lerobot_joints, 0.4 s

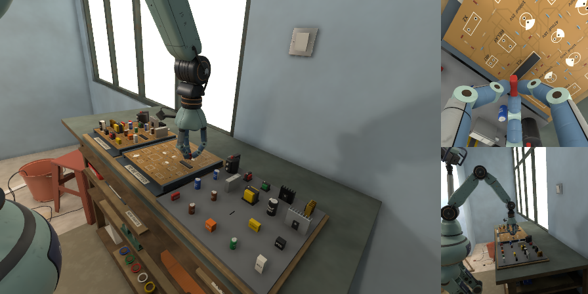R joints -7 31 110 -1 32 -3, 452 53 890, 0 0 -100, 98 19 0, 10, tips 0 -14 146, 10 6 147, -11 6 147. Torso joints 291. Base. Camera 64 -404 1197, 69 59 -42, 68 -73 9
{"j1.pos": -6.5, "j2.pos": 30.7, "j3.pos": 110.2, "j4.pos": -1.4, "j5.pos": 32.3, "j6.pos": -3.1, "grip.pos": 7, "thumb_x.pos": 0.0, "thumb_y.pos": -14.1, "thumb_z.pos": 146.1, "index_x.pos": 10.4, "index_y.pos": 6.0, "index_z.pos": 146.9, "middle_x.pos": -11.4, "middle_y.pos": 6.5, "middle_z.pos": 147.0, "t1.pos": 291.5, "forward.pos": 0.0, "left.pos": 0.0, "turn_left.pos": 0.0}

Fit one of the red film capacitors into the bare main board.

{"j1.pos": -19.0, "j2.pos": 35.3, "j3.pos": 100.9, "j4.pos": -2.5, "j5.pos": 36.7, "j6.pos": 37.0, "grip.pos": 0, "thumb_x.pos": 0.0, "thumb_y.pos": -10.9, "thumb_z.pos": 144.6, "index_x.pos": 6.4, "index_y.pos": 3.0, "index_z.pos": 144.9, "middle_x.pos": -7.4, "middle_y.pos": 3.5, "middle_z.pos": 145.0, "t1.pos": 291.4, "forward.pos": -0.2, "left.pos": -0.1, "turn_left.pos": 0.0}
